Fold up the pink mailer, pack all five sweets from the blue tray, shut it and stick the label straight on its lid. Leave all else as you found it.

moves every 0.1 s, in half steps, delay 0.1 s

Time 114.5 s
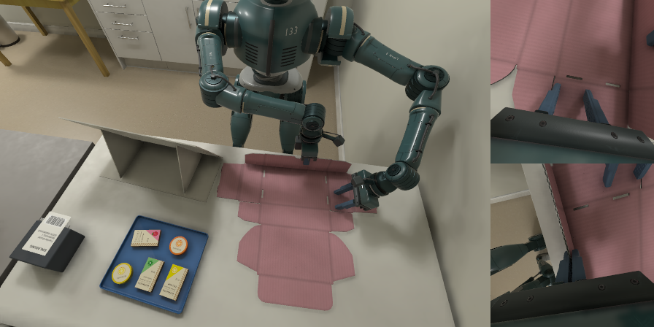C557 R551673365511599496486498401003e475613391 L574682332450586507515500599044e631612392

R497502506 L508478497500496500460
R500502516 L526456482498482522460
R507502529 L542444462496466546460
R514502548502502500500 L547470434494454562466
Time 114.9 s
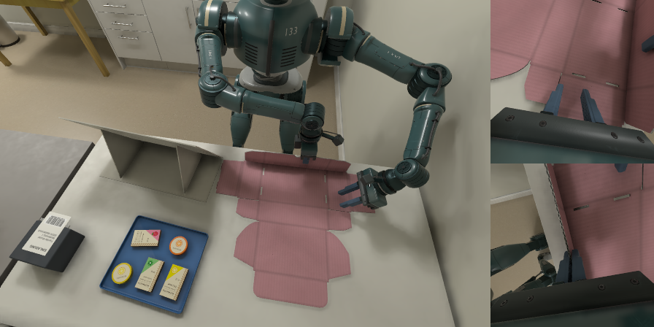C557 R551673367511599498485499401003e474613391 L577676329441581503507502600030e634611395

R518502560502502500500 L532496413492450567500
R520504566502502500500 L515522411492454562500e476584494
R520504564502502502500 L505530426495462550500e465586489
R517504556500502502500 L500524458497478530500e473558493
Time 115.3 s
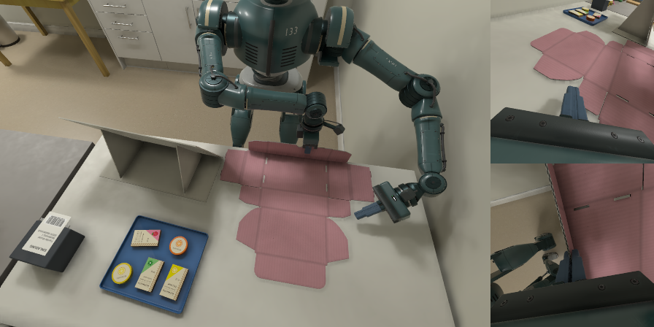C557 R555673379511599498483499401003e474613391 L583676313416548475473502596000e635623398

R512500545498502500500 L500510484
R503486532487500493500
R496468520473502485500
R491454515464502480500
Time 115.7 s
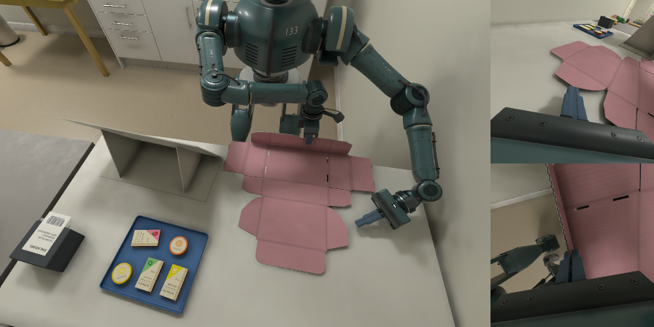C557 R556671387513599490482493402003e475612391 L583678309414541469467500594000e631630397

R491454513464504478500 L496500500
R495470508477502484500 L476502498
L450502495500502500500e486520495
L433502491500516502500e455534472
